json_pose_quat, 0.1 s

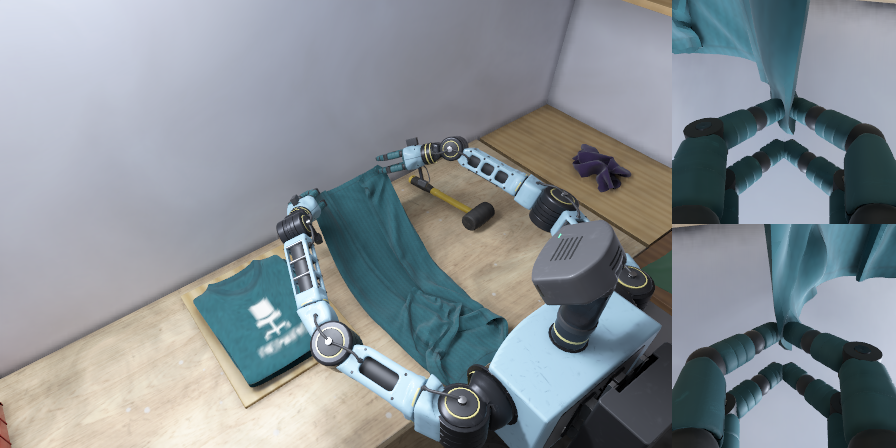R 781 -135 1104, 70 58 -41, -40 80 45, 0, tips 18 -9 130, 19 7 129, -19 4 129, -19 -7 129. L 776 121 1105, 70 -59 -41, 41 80 -45, 0, tips 19 9 129, 19 -6 127, -19 -5 127, -19 5 127. Base. Camera -155 610 2049, 60 -37 -71, -56 -83 -5
{"right": {"position": [0.781, -0.135, 1.104], "rotation": [0.447, -0.072, 0.837, 0.308], "gripper": 0.000, "thumb": [0.018, -0.009, 0.130], "index": [0.019, 0.007, 0.129], "middle": [-0.019, 0.004, 0.129], "ring": [-0.019, -0.007, 0.129]}, "left": {"position": [0.776, 0.121, 1.105], "rotation": [0.449, 0.077, 0.835, -0.310], "gripper": 0.000, "thumb": [0.019, 0.009, 0.129], "index": [0.019, -0.006, 0.127], "middle": [-0.019, -0.005, 0.127], "ring": [-0.019, 0.005, 0.127]}, "base": [0.000, 0.000, 0.000]}

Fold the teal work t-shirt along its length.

{"right": {"position": [0.774, -0.134, 1.093], "rotation": [0.444, -0.101, 0.834, 0.311], "thumb": [0.018, -0.001, 0.126], "index": [0.019, -0.004, 0.124], "middle": [-0.019, -0.008, 0.123], "ring": [-0.019, 0.005, 0.124]}, "left": {"position": [0.768, 0.121, 1.093], "rotation": [0.444, 0.106, 0.833, -0.312], "thumb": [0.019, -0.009, 0.119], "index": [0.019, 0.019, 0.111], "middle": [-0.019, 0.019, 0.112], "ring": [-0.019, -0.019, 0.112]}}
